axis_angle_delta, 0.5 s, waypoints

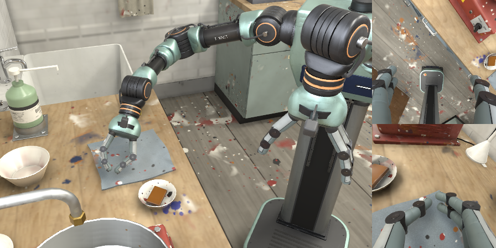R 584 -495 46, 74 12 -66, 39 -87 29, 6, tips 0 -12 146, 12 10 147, -12 13 146. L 624 -14 294, -1 0 -100, 0 -100 0, 126, tips 0 75 145, 12 -74 147, -12 -74 147. Camera 1158 24 716, -73 -37 -57, -46 89 0

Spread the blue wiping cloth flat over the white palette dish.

right position: 0.2 -0.2 -2.2; rotation: 0.61 0.06 -0.79 11.9; gripper: 4.2; thumb: 0.0 -1.8 0.0; index: 0.0 1.8 0.0; middle: 0.0 1.5 0.0
left position: 0.0 0.0 0.0
